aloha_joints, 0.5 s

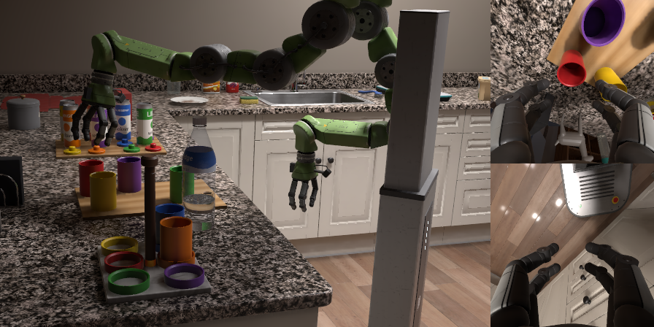R joints 1 -34 6 116 146 107 63, 246 -200 809, 0 0 -100, 12 99 0, 40, tips 18 -28 147, 18 28 146, -18 28 146, -18 -28 146. L joints 5 47 31 23 26 -119 19, 697 312 1079, 6 24 -97, -97 25 0, 69, tips 19 42 146, 18 -42 146, -18 -43 147, -18 43 147. Torso joints 824. Base. Camera -341 1667 1471, 38 -89 -26, -92 -40 3
[0.088, 0.829, 0.544, 0.397, 0.460, -2.071, 0.323, 0.55, 0.019, 0.042, 0.146, 0.018, -0.042, 0.146, -0.018, -0.043, 0.147, -0.018, 0.043, 0.147, 0.009, -0.597, 0.110, 2.029, 2.546, 1.863, 1.092, 0.31, 0.018, -0.028, 0.147, 0.018, 0.028, 0.146, -0.018, 0.028, 0.146, -0.018, -0.028, 0.146, 0.824, 0.000, 0.000, 0.000]

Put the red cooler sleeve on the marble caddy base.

[0.090, 0.813, 0.478, 0.410, 0.406, -1.968, 0.285, 0.55, 0.019, 0.042, 0.146, 0.018, -0.042, 0.146, -0.018, -0.043, 0.147, -0.018, 0.043, 0.147, 0.009, -0.597, 0.110, 2.029, 2.547, 1.863, 1.092, 0.32, 0.018, -0.028, 0.147, 0.018, 0.028, 0.146, -0.018, 0.028, 0.146, -0.018, -0.028, 0.146, 0.824, 0.000, 0.000, 0.000]
